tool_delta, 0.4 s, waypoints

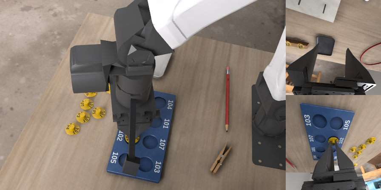R 5 566 314, -4 98 18, -99 -1 -14, 10. L -153 470 -163, 0 100 1, -18 1 -98, 75. Camera 596, 4 81 58, 100 -4 0

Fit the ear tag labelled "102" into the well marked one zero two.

R499500502500499500490 L500500500
